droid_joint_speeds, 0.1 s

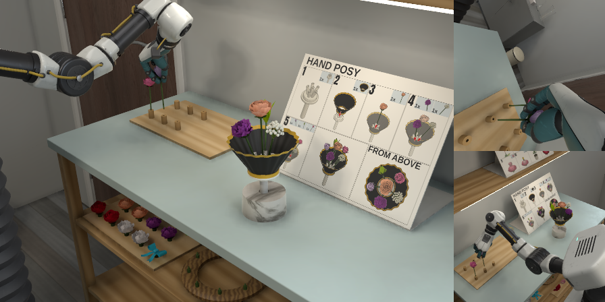R joints 60 2 58 46 -107 -102, 637 -131 153, 35 13 -93, -35 94 0, 3, tips 15 36 124, 24 50 124, 6 58 125, -10 40 63, -21 39 57. Torso joints 398. Base. Camera -350 -1436 702, 62 65 -44, 71 -70 -5

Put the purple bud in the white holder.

[-0.17, 0.40, 0.34, 0.27, -0.11, -0.05, 1.00, 0.000, 0.000, 0.000, 0.000, 0.000, 0.000, 0.000, 0.000, 0.000, 0.000, 0.000, 0.000, 0.000, 0.000, 0.000, 0.000, 0.000, 0.000, 0.00]
